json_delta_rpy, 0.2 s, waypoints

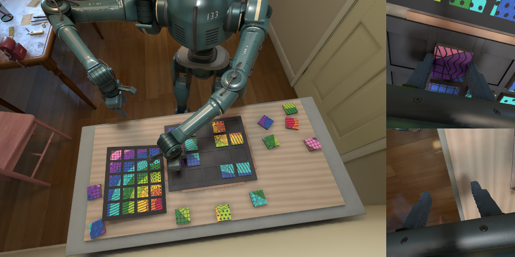R 417 -271 136, -1 0 -100, 96 29 -1, 63. L 591 -11 41, 2 1 -100, -96 -29 -2, 53. Base. Camera 766 125 820, -40 -11 -91, -18 98 -4

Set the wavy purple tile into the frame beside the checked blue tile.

{"right": {"position": {"x": 0.1, "y": 0.0, "z": 0.1}}, "left": {"position": {"x": 0.2, "y": 0.0, "z": -0.1}, "grip": 0.63}, "base": {"forward": 0.1, "left": -0.2, "turn_left": 0.0}}
